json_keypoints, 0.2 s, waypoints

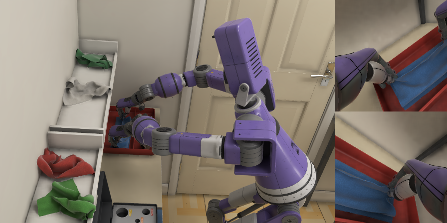R 670 -323 39, 10 -10 -99, 100 0 10, 0, tips 13 45 123, 21 50 126, 2 49 127, -13 46 122. L 637 -128 44, 8 -19 -98, -99 4 -9, 0, tips 14 -51 123, 24 -52 126, 4 -51 126, -13 -47 122. Base. Camera 242 1267 1305, 10 -80 -59, -98 -19 9
{"right": {"points": [657.8, -311.5, 158.1, 659.6, -323.1, 38.3, 679.5, -323.0, 40.2], "thumb": [12.5, 45.4, 123.2], "index": [21.4, 50.0, 125.6], "middle": [1.5, 49.3, 126.6], "ring": [-12.5, 46.5, 121.9]}, "left": {"points": [627.3, -104.7, 160.9, 627.2, -127.3, 42.7, 647.1, -128.2, 44.5], "thumb": [13.9, -50.6, 123.3], "index": [23.9, -52.2, 126.2], "middle": [3.6, -50.8, 126.3], "ring": [-12.9, -47.1, 121.9]}, "base": [0.0, 0.0, 0.000]}

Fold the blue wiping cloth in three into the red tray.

{"right": {"points": [666.6, -311.5, 152.4, 666.5, -321.6, 32.4, 686.4, -321.6, 34.0], "thumb": [19.5, 76.8, 105.7], "index": [18.8, 27.6, 114.8], "middle": [5.5, 37.0, 119.7]}, "left": {"points": [637.2, -103.7, 153.2, 636.0, -125.1, 34.7, 655.9, -126.0, 36.4], "thumb": [18.3, -76.9, 110.1], "index": [19.0, -33.9, 118.0], "middle": [4.5, -40.8, 120.4], "ring": [-12.9, -47.0, 121.9]}, "base": [0.1, -0.2, 0.000]}
